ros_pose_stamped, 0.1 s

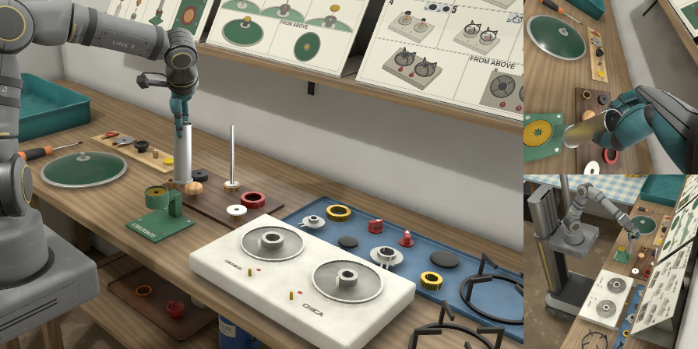R 485 33 1040, -8 -11 -99, 68 73 -13, 32, tips 14 17 104, 18 61 105, 3 62 105. Base. Camera -252 -895 1499, 66 61 -43, 69 -73 2
pose: {position: {x: 0.4847, y: 0.0327, z: 1.0398}, orientation: {x: -0.365, y: -0.929, z: 0.064, w: 0.018}}
gripper: {position: 0.0320}
thumb: {thumb_x: 0.0137, thumb_y: 0.0168, thumb_z: 0.1043}
index: {index_x: 0.0180, index_y: 0.0609, index_z: 0.1050}
middle: {middle_x: 0.0035, middle_y: 0.0619, middle_z: 0.1050}
base: {forward: 0.0000, left: 0.0000, turn_left: 0.000}

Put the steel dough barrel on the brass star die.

pose: {position: {x: 0.4357, y: 0.0485, z: 1.0527}, orientation: {x: -0.339, y: -0.935, z: 0.096, w: 0.032}}
gripper: {position: 0.0176}
thumb: {thumb_x: 0.0160, thumb_y: 0.0437, thumb_z: 0.0953}
index: {index_x: 0.0169, index_y: 0.0430, index_z: 0.0994}
middle: {middle_x: 0.0037, middle_y: 0.0525, middle_z: 0.1023}
